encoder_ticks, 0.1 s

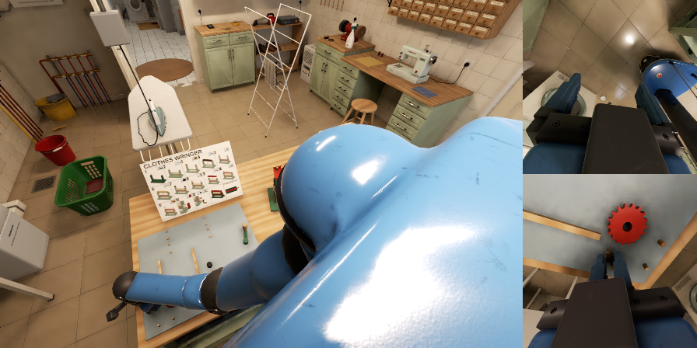R joints -27 24 52 0 -76 118, 510 2 853, 0 0 -100, -100 3 0, 16. L joints 62 26 71 0 -97 -62, 321 670 977, 0 0 -100, 0 -100 0, 94. Torso joints 841. Base. Head -55 47. Camera 76 -65 1767, 39 -56 -73, -82 -57 0
1743,2323,2637,2051,1185,3396,16,2754,2349,2854,2048,941,1342,94,841,0,0,2048,1423,2584

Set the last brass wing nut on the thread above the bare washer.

1743,2323,2638,2050,1185,3396,0,2754,2349,2854,2048,941,1342,94,841,0,0,2048,1424,2584
